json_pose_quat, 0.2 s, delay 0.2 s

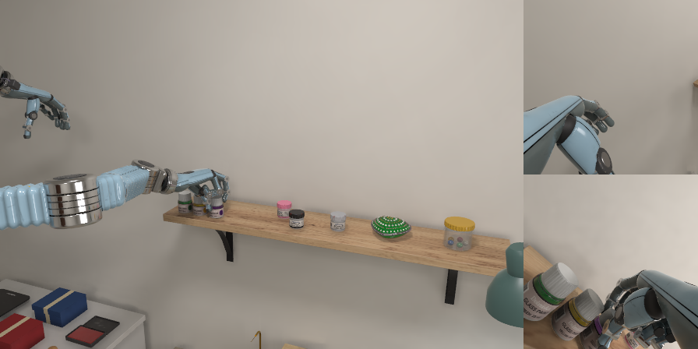R 655 -499 1374, 24 -31 -92, 89 -31 34, 33, tips 16 65 127, 26 114 127, 7 115 127, -10 65 58, -22 62 51. L 532 -43 1570, 0 0 -100, -100 0 0, 108, tips 16 -23 126, 25 -155 127, 6 -155 127, -11 -156 122, -28 -156 103. Camera -445 -1109 1824, 88 37 -28, 39 -92 -1
{"right": {"position": [0.655, -0.499, 1.374], "rotation": [0.200, 0.808, 0.553, 0.014], "gripper": 0.033, "thumb": [0.016, 0.065, 0.127], "index": [0.026, 0.114, 0.127], "middle": [0.007, 0.115, 0.127], "ring": [-0.010, 0.065, 0.058], "little": [-0.022, 0.062, 0.051]}, "left": {"position": [0.532, -0.043, 1.570], "rotation": [0.000, 0.707, -0.707, 0.000], "gripper": 0.108, "thumb": [0.016, -0.023, 0.126], "index": [0.025, -0.155, 0.127], "middle": [0.006, -0.155, 0.127], "ring": [-0.011, -0.156, 0.122], "little": [-0.028, -0.156, 0.103]}}

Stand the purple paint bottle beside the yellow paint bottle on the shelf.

{"right": {"position": [0.655, -0.499, 1.373], "gripper": 0.047, "thumb": [0.016, 0.057, 0.128], "index": [0.026, 0.122, 0.127], "middle": [0.007, 0.122, 0.127], "ring": [-0.010, 0.062, 0.062], "little": [-0.022, 0.062, 0.053]}}
